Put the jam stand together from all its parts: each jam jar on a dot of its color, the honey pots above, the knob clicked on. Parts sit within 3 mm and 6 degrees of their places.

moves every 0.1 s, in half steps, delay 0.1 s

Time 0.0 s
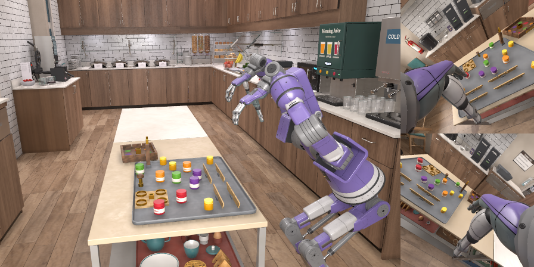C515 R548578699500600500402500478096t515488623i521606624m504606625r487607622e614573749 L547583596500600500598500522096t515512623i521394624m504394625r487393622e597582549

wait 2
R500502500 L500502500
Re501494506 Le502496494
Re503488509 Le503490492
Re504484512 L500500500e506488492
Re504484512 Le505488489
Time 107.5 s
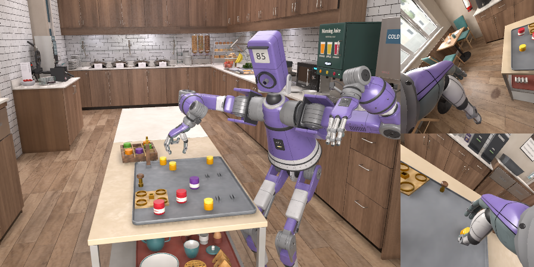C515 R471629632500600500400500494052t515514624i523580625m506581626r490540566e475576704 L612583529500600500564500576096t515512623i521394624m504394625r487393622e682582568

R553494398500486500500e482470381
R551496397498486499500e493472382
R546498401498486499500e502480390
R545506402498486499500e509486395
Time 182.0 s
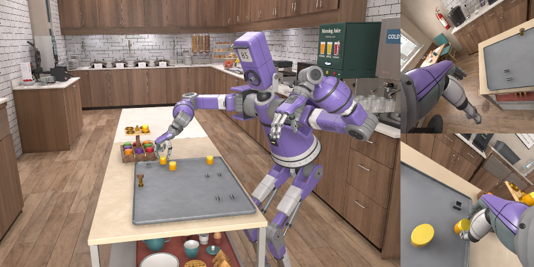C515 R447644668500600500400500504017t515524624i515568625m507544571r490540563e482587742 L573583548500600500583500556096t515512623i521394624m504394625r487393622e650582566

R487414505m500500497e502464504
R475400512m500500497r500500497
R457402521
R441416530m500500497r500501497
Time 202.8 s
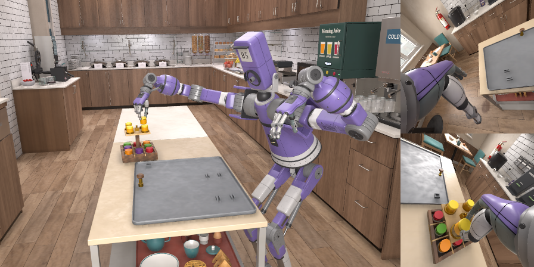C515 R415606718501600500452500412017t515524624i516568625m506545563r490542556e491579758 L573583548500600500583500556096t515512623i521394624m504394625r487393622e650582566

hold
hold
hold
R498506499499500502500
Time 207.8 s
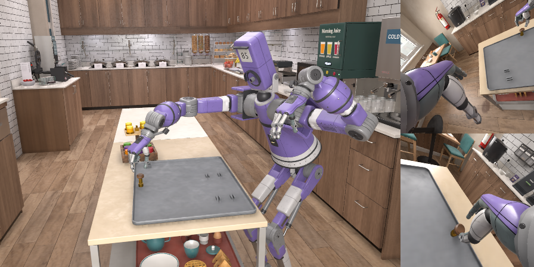C515 R429635600500600500426500432027t515518624i515576625m506543574r490540566e481585684 L573583548500600500583500556096t515512623i521394624m504394625r487393622e650582566

hold
hold
R500506500
R501514503501500498500
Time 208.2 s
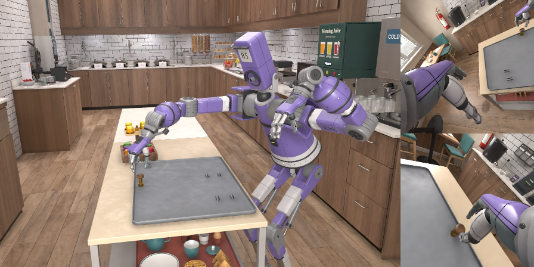C515 R429635600499600500426500432027t515518624i515576625m506543574r490540566e481585684 L573583548500600500583500556096t515512623i521394624m504394625r487393622e650582566

R501528503
R500534500t500502500i500497500
R501530498t500505500i500494500
R501520498
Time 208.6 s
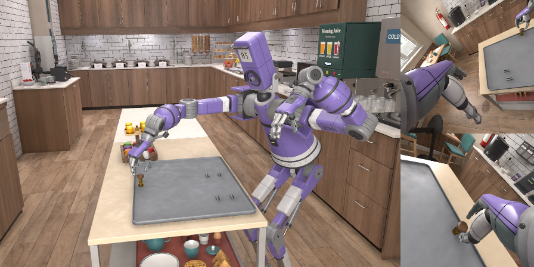C515 R430641600500600500426501432025t515519624i515575625m506543574r490540566e481588684 L573583548500600500583500556096t515512623i521394624m504394625r487393622e650582566

R500510500t500504500i500494500
Rt500503500i500494500
Rt500503500i500494500
Rt500504500i500499500
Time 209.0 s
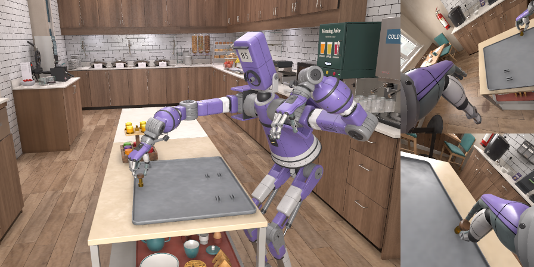C515 R430643600500600500426500432018t515523624i515568626m506543574r490540566e481589683 L573583548500600500583500556096t515512623i521394624m504394625r487393622e650582566

R500498500t500505499i501494498r500500499
R500490500t501510498i502488497m500500497r500500497
R499478504t501514496i502483495
R496462519t501515496m500500497r500500497
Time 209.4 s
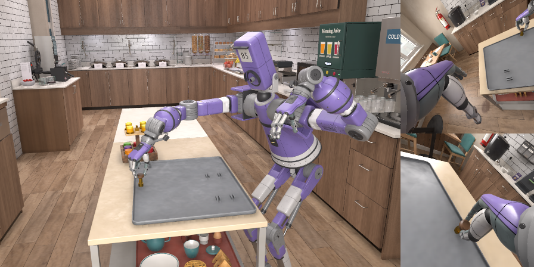C515 R430641600500600500427500432016t515524624i515566625m507544572r490540564e481588684 L573583548500600500583500556096t515512623i521394624m504394625r487393622e650582566

R491450542t501516496i502484495m500500497r500500497e486466549
R486446570m500500497r500500497
R481444591498498499500m500500497r500500497
R480450600
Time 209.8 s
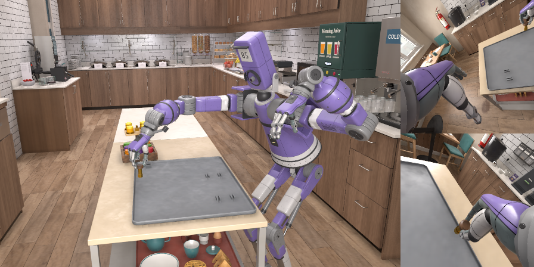C515 R427630613500600500427500432015t515525624i515566625m507544568r490540560e477582698 L573583548500600500583500556096t515512623i521394624m504394625r487393622e650582566

R479450602501498498500m500500497r500501497
R481452603501498498500
R479452602e503482584
R478454604501498498500m500501497r500501498e508478581
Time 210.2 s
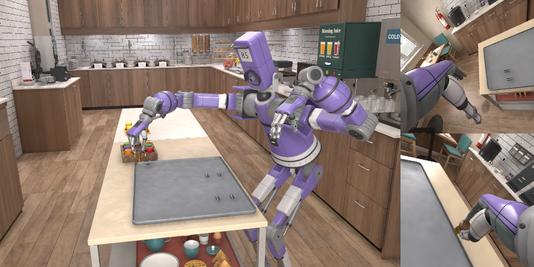C515 R423621632500600500428500431015t515525624i515566625m507544565r490541558e476578717 L573583548500600500583500556096t515512623i521394624m504394625r487393622e650582566

R480452605
R480450600500498500500
R478452604500498500500r499502499
R479454602
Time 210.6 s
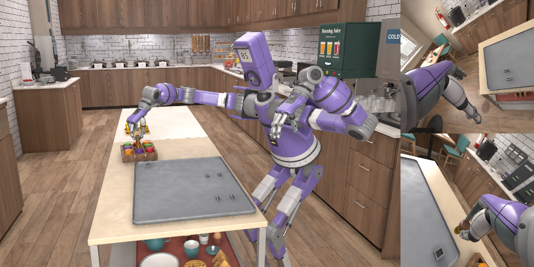C515 R419611654500600500428499430016t515525624i515566625m507545563r490542556e479576733 L573583548500600500583500556096t515512623i521394624m504394625r487393622e650582566

R479454602501498498500
R479452602
R479454602e519484540
R481452603500498500500
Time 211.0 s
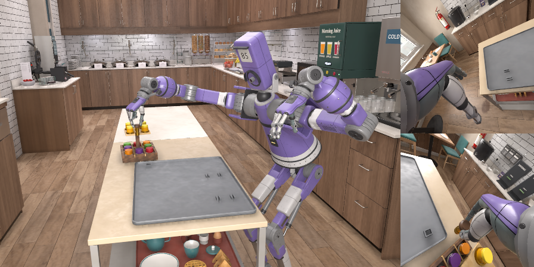C515 R414601676500600500429500429016t515525624i515566625m507545563r489544555e483574743 L573583548500600500583500556096t515512623i521394624m504394625r487393622e650582566

R482454601
R479460602
R481474596502498501500
R484500574
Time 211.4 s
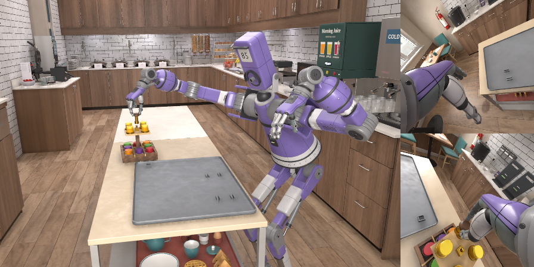C515 R410592700500600499430499428016t515525624i515566625m507545563r489544555e486573748 L573583548500600500583500556096t515512623i521394624m504394625r487393622e650582566

R489526548
R495532521501500498500
R498526506
R500514500
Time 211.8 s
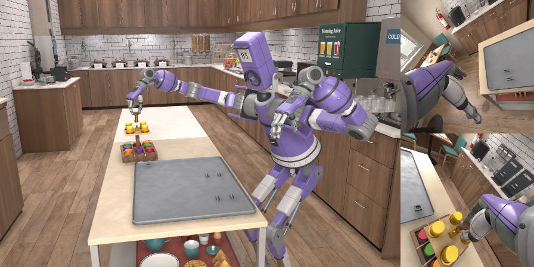C515 R408596706500600500431500428016t515525624i515566625m507545563r489544555e487575750 L573583548500600500583500556096t515512623i521394624m504394625r487393622e650582566

R501508498
hold
hold
R500500500
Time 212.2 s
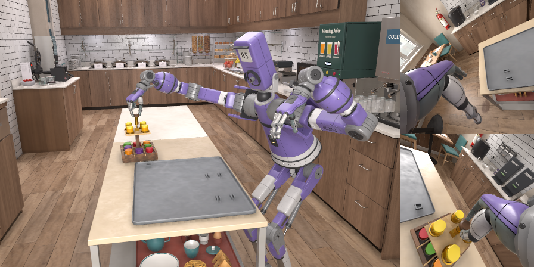C515 R408598706500600500431500428016t515525624i515566625m507545563r489544555e487575751 L573583548500600500583500556096t515512623i521394624m504394625r487393622e650582566

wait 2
R498502499
R497506498503500499500
R498508496
R499510497
R500510500501500498500
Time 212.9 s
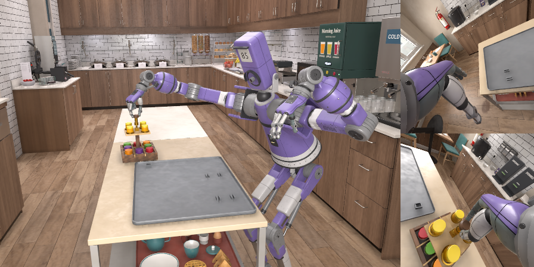C515 R408600706500600501431501428016t515525624i515566625m507545563r489544555e486576750 L573583548500600500583500556096t515512623i521394624m504394625r487393622e650582566

R500508500
hold
R500502500
hold
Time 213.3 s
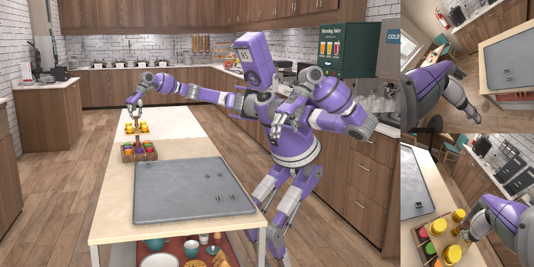C515 R408601706501600502431502428016t515525624i515566625m507545563r489544555e486576750 L573583548500600500583500556096t515512623i521394624m504394625r487393622e650582566

hold
R500504500t501520494i503481494r500499501
R500508500t502531489i505471488m500500501
R500512500t503535486i506466485
R500514500t503535486i505465484
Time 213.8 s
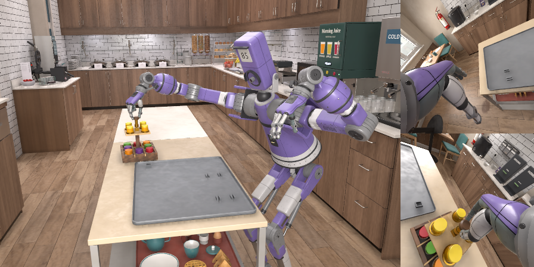C515 R408602706501600502431502428015t515526624i518566625m507545563r489543556e487577751 L573583548500600500583500556096t515512623i521394624m504394625r487393622e650582566

R500512500t505534486m500500499
R500514500t506534486i504465484
R499514502
hold
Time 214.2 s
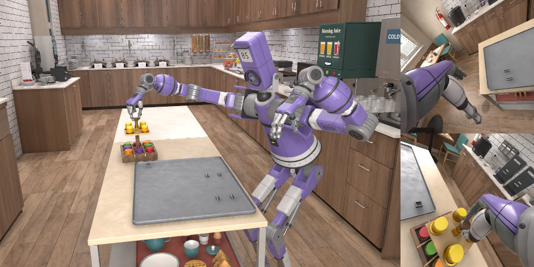C515 R408603705500600501431501428014t513526623i516566625m507545563r489543556e487577751 L573583548500600500583500556096t515512623i521394624m504394625r487393622e650582566

Rt508534486
hold
R499514502
R499516502
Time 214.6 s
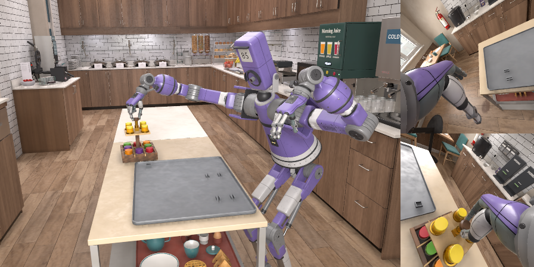C515 R408603705500600501431501428014t516526624i515566625m507545563r489543556e487577751 L573583548500600500583500556096t515512623i521394624m504394625r487393622e650582566

R499520502
R499522502
R498524503
hold
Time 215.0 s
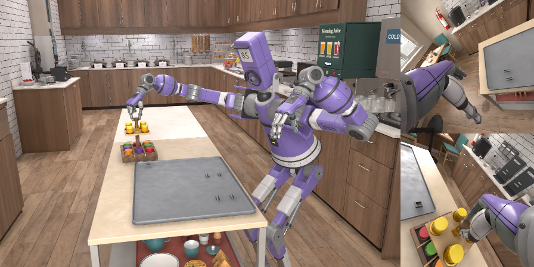C515 R408603705500600501431501428014t516526624i515566625m507545563r489543556e487578751 L573583548500600500583500556096t515512623i521394624m504394625r487393622e650582566

Rt503534487
hold
hold
R498524503
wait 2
R498520503t502529490i505470488
R498514503t502525492i505474490
R499504502t501522494i503476492e500494500
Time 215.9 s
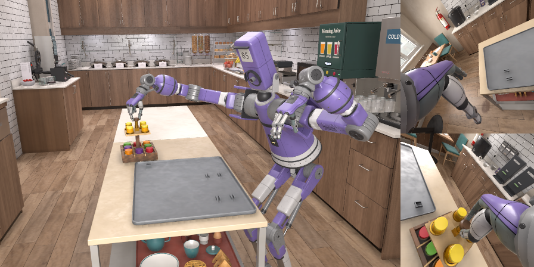C515 R408603705500600501431501428014t517526624i517566625m507545563r489543556e487577751 L573583548500600500583500556096t515512623i521394624m504394625r487393622e650582566

R499496502t500520495i501478493e499490497
R500492500t499519495i500480493
R500488500t501519495i502482494
R500488500t501518495i502483494
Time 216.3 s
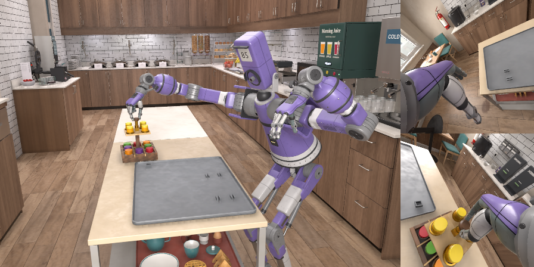C515 R408603706501600502431502428016t516524624i515565625m507545563r489543556e487576751 L573583548500600500583500556096t515512623i521394624m504394625r487393622e650582566

Ri503483495
Rt502517496i503484495
Rt501517496
hold
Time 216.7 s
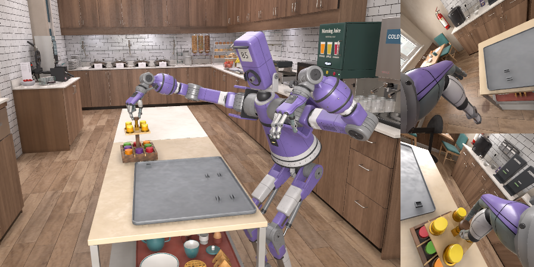C515 R408602706501600502431502428016t516524624i516566626m507545563r489543556e487576751 L573583548500600500583500556096t515512623i521394624m504394625r487393622e650582566

Ri502484495
hold
hold
R501502498
R501506498t501513497i502488497
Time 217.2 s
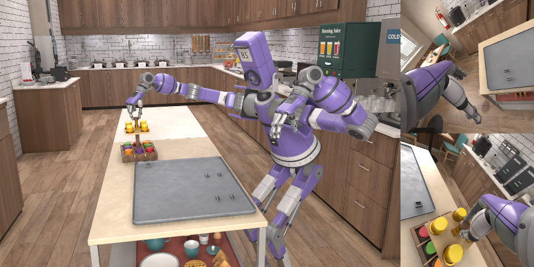C515 R408602706501600502431502428016t516524624i515566625m507545563r489543556e487576751 L573583548500600500583500556096t515512623i521394624m504394625r487393622e650582566

Rt500504499i500496499
R502500501t500499500i500501500
Rt500499500i500501500
Rt500498500i500502500
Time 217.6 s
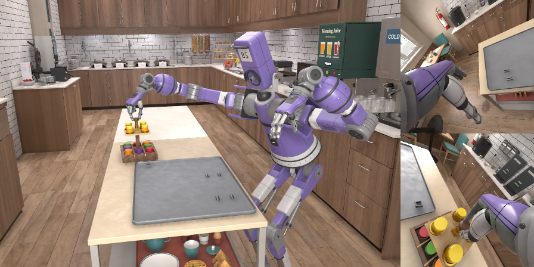C515 R408603706501600502431502428018t516523625i515567626m507545563r489543556e487576751 L573583548500600500583500556096t515512623i521394624m504394625r487393622e650582566

Rt500498500i500502500
Rt500495500i500506500m500500502r500499501
Rt500495500i500507500m500499506r500499505
Rt499497500r501498506
Rm500500506r501498506
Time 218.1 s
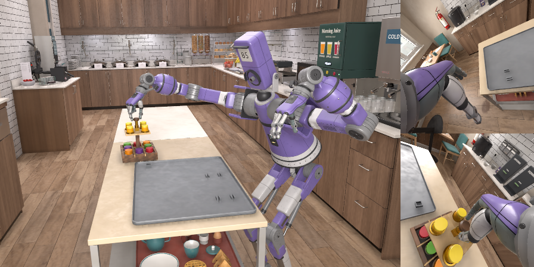C515 R408603706501600502431502428026t516518625i515574626m507544566r489542559e487576751 L573583548500600500583500556096t515512623i521394624m504394625r487393622e650582566

Rm499500506r500499505
Rt500501500
Rm500500503r500500502
hold
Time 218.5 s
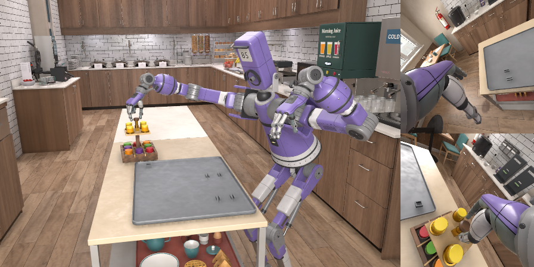C515 R408603706501600502431502428027t515518625i515576626m506544574r490540566e487576751 L573583548500600500583500556096t515512623i521394624m504394625r487393622e650582566

Rm500500501r500500501
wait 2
R500490500
R500478500
R506462499
R517450497
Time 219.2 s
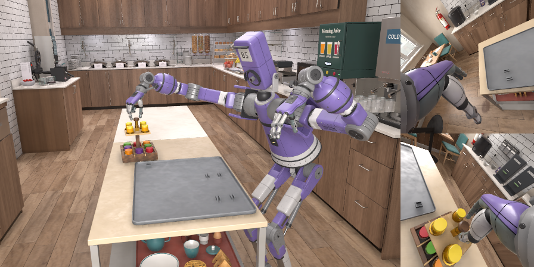C515 R408599706501600502431502428026t515518625i515576626m506544574r490540566e486575750 L573583548500600500583500556096t515512623i521394624m504394625r487393622e650582566

R545448494
R573454492
R588464492
R589472490
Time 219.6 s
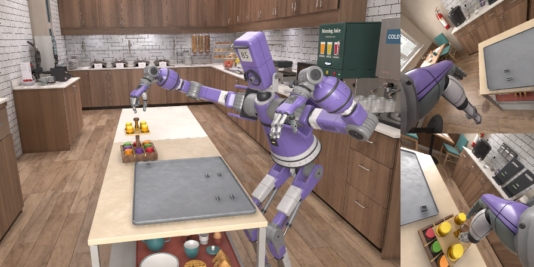C515 R419590704501600502431502428026t515518625i515576626m506544574r490540566e491574757 L573583548500600500583500556096t515512623i521394624m504394625r487393622e650582566

R572480491
R555486494
R547488495
R542490495
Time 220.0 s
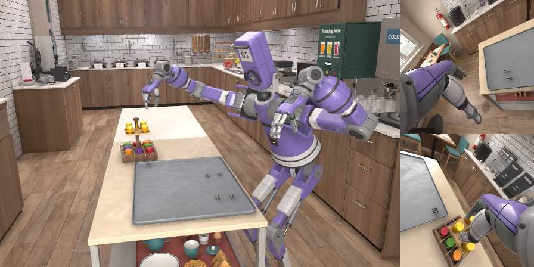C515 R434585703501600502431502428026t515518625i515576626m506544574r490540566e495576763 L573583548500600500583500556096t515512623i521394624m504394625r487393622e650582566

R525492495
hold
R500500500
hold
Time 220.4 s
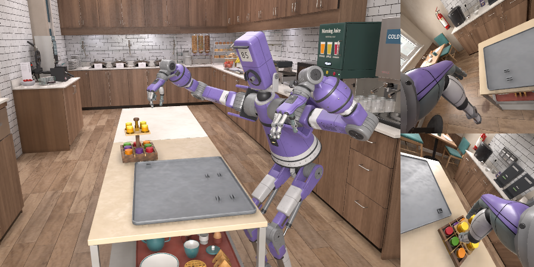C515 R438584702501600502431502428026t515518625i515576626m506544574r490540566e496576764 L573583548500600500583500556096t515512623i521394624m504394625r487393622e650582566

hold
hold
hold
hold
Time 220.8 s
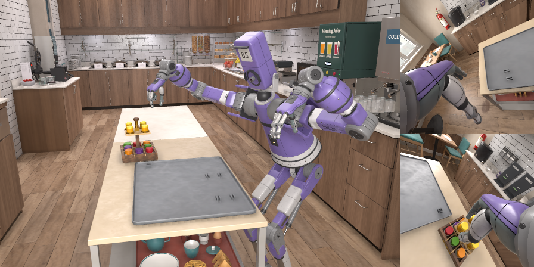C515 R438584702501600502431502428026t515518625i515576626m506544574r490540566e496576764 L573583548500600500583500556096t515512623i521394624m504394625r487393622e650582566

hold
hold
hold
hold
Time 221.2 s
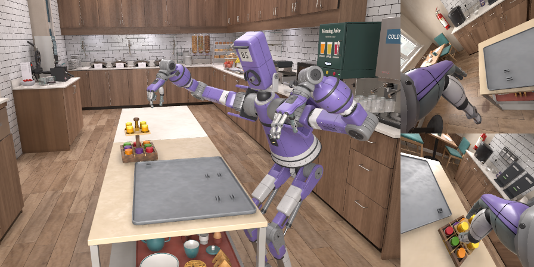C515 R438584702501600502431502428026t515518625i515576626m506544574r490540566e496576764 L573583548500600500583500556096t515512623i521394624m504394625r487393622e650582566

done
